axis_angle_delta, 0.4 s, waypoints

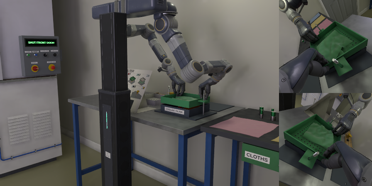R 356 -290 955, -3 0 -100, -1 100 0, 0, tips 16 40 125, 21 52 125, 6 52 125, -13 52 121, -28 51 109. L 356 -78 955, -3 0 -100, 0 100 0, 0, tips 15 -39 124, 21 -51 126, 1 -52 125, -13 -52 121, -28 -51 110. Base. Camera -994 -1153 1270, 67 72 -17, 73 -68 -1

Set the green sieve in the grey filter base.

right position: 0.0 0.0 -1.1; rotation: 0.14 0.03 -0.99 0.8; thumb: 0.5 4.2 -2.5; index: -0.2 -2.1 -1.1; middle: -0.1 -1.0 -0.5; ring: 0.2 -0.8 -0.4; little: 0.2 -0.4 -0.2
left position: 0.0 0.1 -1.2; rotation: 0.00 0.12 0.99 0.6; gripper: 0.0; thumb: 0.6 -4.3 -2.6; index: -0.3 2.4 -1.3; middle: 0.3 1.2 -0.6; ring: 0.1 0.5 -0.2; little: 0.2 0.4 -0.2
base: 0.0 0.0 0.0
